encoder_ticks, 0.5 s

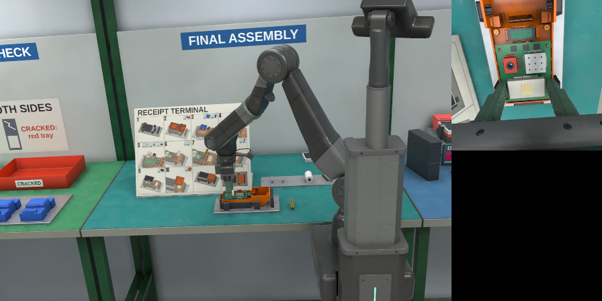R joints -63 40 90 0 51 -27, 336 403 59, -1 0 -100, -100 0 1, 56. Torso joints 462. Base. Camera -1277 261 840, 93 8 -36, 6 -100 -7
1330,2505,3066,2051,2624,1743,56,462,0,0,2048

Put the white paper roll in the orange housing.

1387,2462,3093,2051,2640,1821,41,462,0,0,2048
